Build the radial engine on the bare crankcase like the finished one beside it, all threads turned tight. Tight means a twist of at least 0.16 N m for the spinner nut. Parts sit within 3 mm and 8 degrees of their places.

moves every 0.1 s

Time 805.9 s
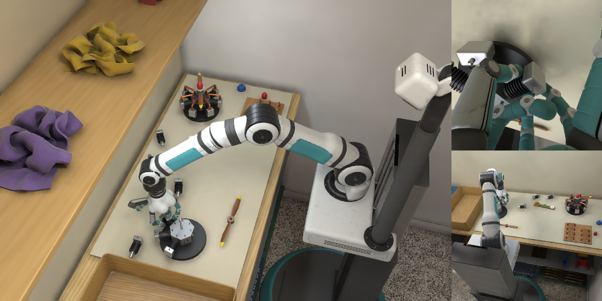C548 R451851487512599494566497575031t500477646i612464629m513520647r487520648l520507593e531736493

R503499499
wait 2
Rt500490500m505506499r495507500
Rt500488498m504506499r496506499
Rt500490497m504506499r496506499
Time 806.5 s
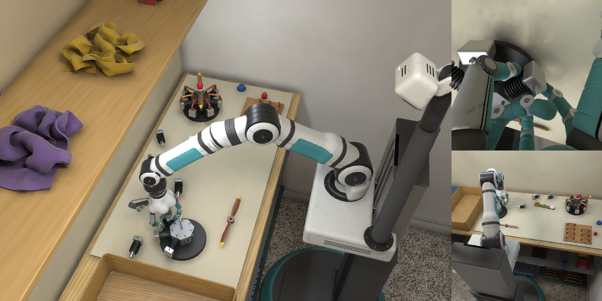C548 R451851486512599494566497575040t500471645i612464629m515523646r485523647l520507593e531736492

Rt500491500m506508500r495506500
Rt500497502m504504501r496503500
Rt500500503
hold
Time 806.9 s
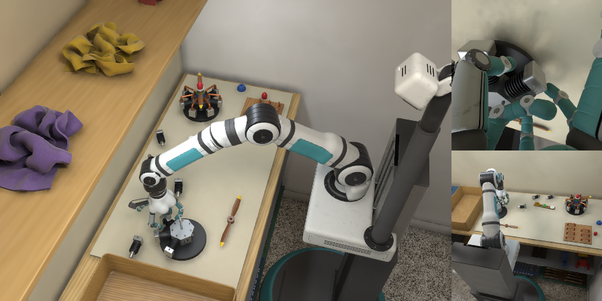C548 R451851486512599494566497575054t500464646i612464629m520529647r481528647l520507593e531736492

Rm500499500
hold
hold
R502491501
R502481501
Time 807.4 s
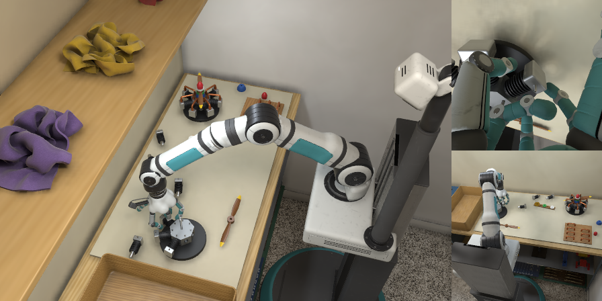C548 R451850486512599494566497575053t500465647i612464629m520528647r480528647l520507593e532735492

R501466501
R501454500
R501449500
R501451501
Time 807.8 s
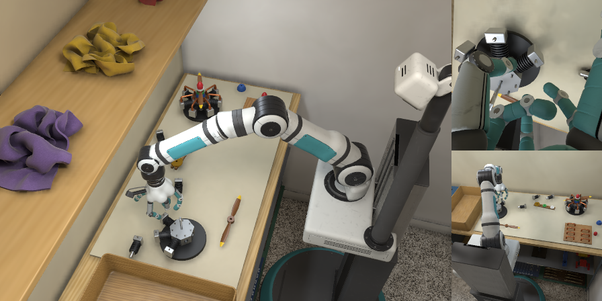C548 R451832486512599494566497575053t500465647i612464629m520528647r480528647l520507593e537728492

R501462501
R502476501
R502488501
hold
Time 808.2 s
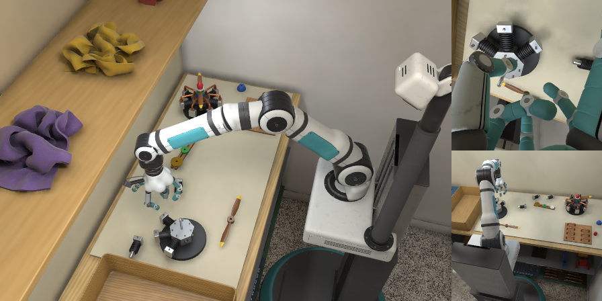C548 R451821486512599494566497575053t500465647i612464629m520528647r480528647l520507593e540724493

hold
hold
R501499500 B500503500
B500513500
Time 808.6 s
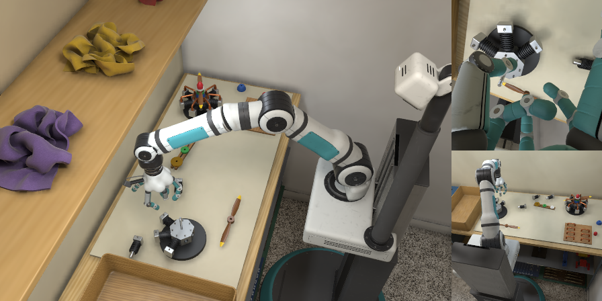C548 R451821486512599494566497575053t500465647i612464629m520528647r480528647l520507593e540724492

B500528499
B500541499
B500549499
B501552499
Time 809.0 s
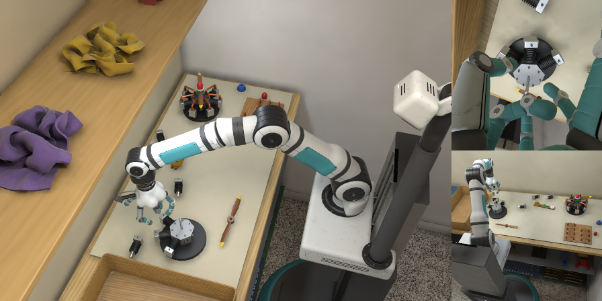C548 R446821468512599494566497575053t500465647i612464629m520528647r480528647l520507593e535724477

B501551499
B500545500
B500535500
B500521500
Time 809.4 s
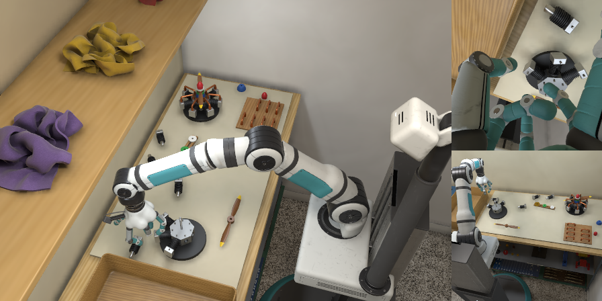C548 R441821451512599494566496575053t500465647i612464629m520528647r480528647l520507593e530724458

B500508500
hold
hold
hold
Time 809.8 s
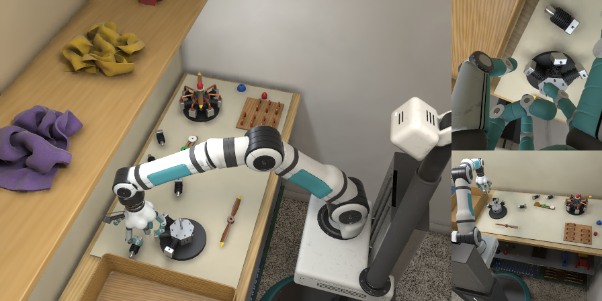C548 R441821452512599494566497575053t500465647i612464629m520528647r480528647l520507593e529724457

hold
hold
hold
hold
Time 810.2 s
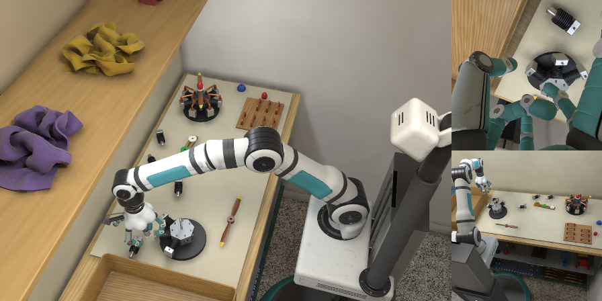C548 R440821451512599494566497575053t500465647i612464629m520528647r480528647l520507593e529724456

R503499508500502501500
R505499517501505501500
R509498533502509502500
R511498546502513503500
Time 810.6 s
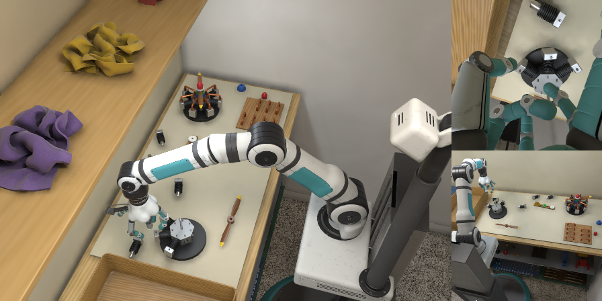C548 R443821461509599495573497568053t500465647i612464629m520528647r480528647l520507593e531722459

R514498556502516504500
R515499560502517504500
R515499562502517504500
R515501562502517504500
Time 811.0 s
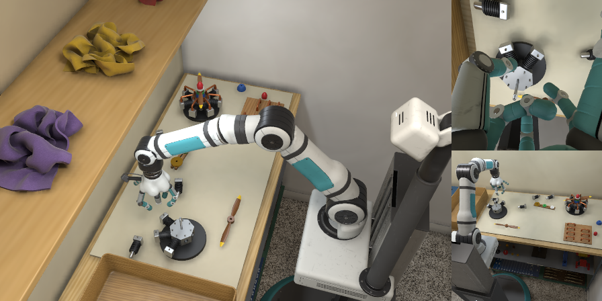C548 R448821487502600495588500547053t500465647i612464629m520528647r480528647l520507593e537717469

R515507562502517504500
R515517562502517504500
R515531562502518504500
R514541561501517504500
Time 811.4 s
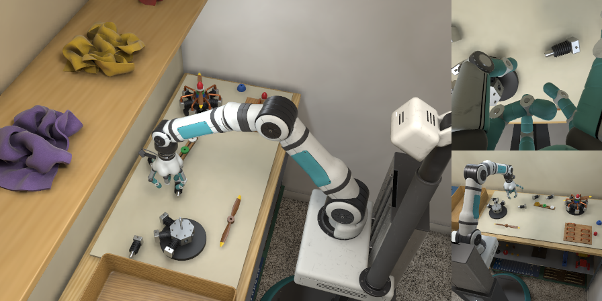C548 R453831514495600498597505522053t500465647i612464629m520528647r480528647l520507593e539718480

R514545557501516504500
R512543551501515504500
R509532537501511503500
R506519522501506502500
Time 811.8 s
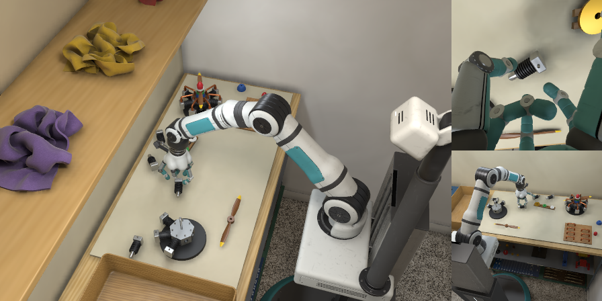C548 R457847533491600499599509503053t500465647i612464629m520528647r480528647l520507593e536726491

R503508509
R502502502500501501500
hold
hold
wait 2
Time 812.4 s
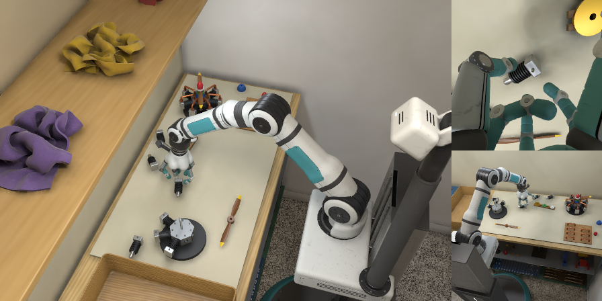C548 R458849535489599499599511502053t500465647i612464629m520528647r480528647l520507593e536727493

hold
R500499499
hold
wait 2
R502508499
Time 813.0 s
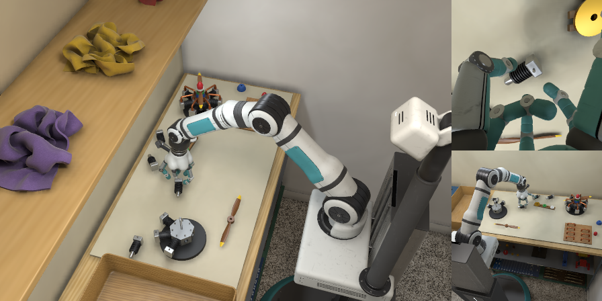C548 R457849534489599499599511502053t500465647i612464629m520528647r480528647l520507593e536727493

R503518499501500500500
R502521499
R501517499
R501513500
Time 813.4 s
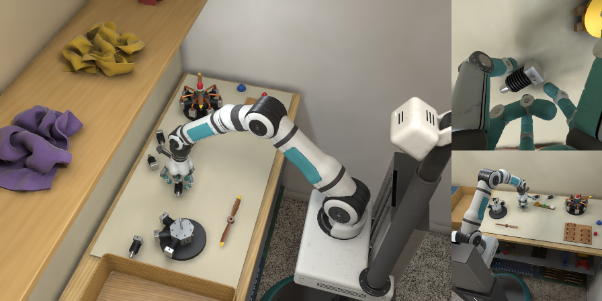C548 R458857534490599500599510502053t500465647i612464629m520528647r480528647l520507593e534731494

R502510500
R501506500
R501503500
R501501500
